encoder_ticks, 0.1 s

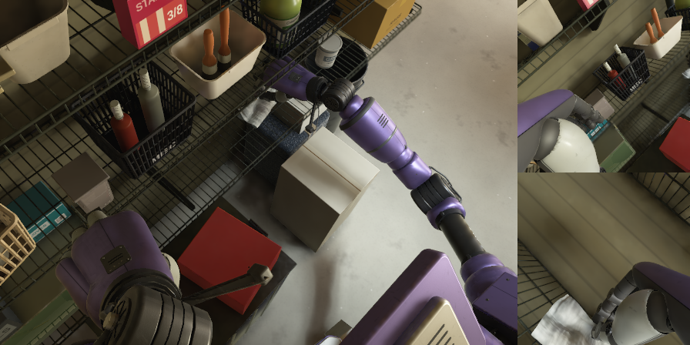R joints 72 33 -30 76 49 -47 -8, 1151 -410 698, 48 8 -87, 80 36 48, 0, tips 26 71 218, 37 93 220, 7 88 219, -22 88 213, -48 92 191. L joints 152 40 -72 97 98 -112 59, 642 279 1238, 0 0 -100, -100 0 0, 168, tips 26 19 216, 37 -182 218, 7 -183 219, -22 -184 213, -49 -181 180. Torso joints 131. Camera 409 283 1994, 33 -33 -88, -60 -79 7
2871,2428,1704,2907,2611,1511,1956,0,26,71,218,37,93,220,7,88,219,-22,88,213,-48,92,191,3782,2509,1229,3152,3165,779,2718,168,26,19,216,37,-182,218,7,-183,219,-22,-184,213,-49,-181,180,131

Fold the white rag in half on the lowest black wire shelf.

2903,2414,1703,2820,2726,1502,1855,0,27,88,213,36,83,217,7,84,218,-22,89,213,-48,92,191,3781,2509,1229,3152,3165,779,2718,168,26,19,216,37,-182,218,7,-183,219,-22,-184,213,-49,-181,180,131
